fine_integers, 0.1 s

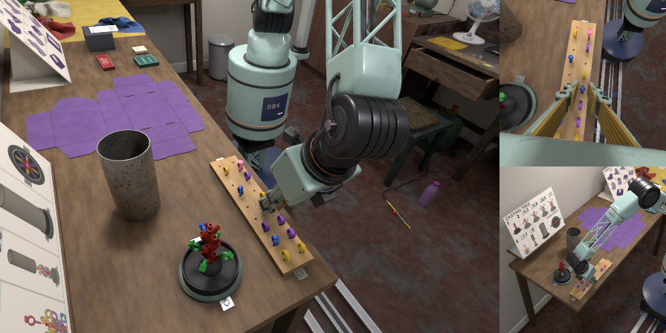R 684 -387 54, -42 0 -91, 1 100 0, 26. Base. Camera 1030 -699 579, -61 42 -67, 49 87 8
68393,-38717,5417,-75,-27057,14,2598,0,0,0

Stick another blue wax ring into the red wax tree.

68417,-38747,5511,-70,-27048,-10,184,-1,0,0
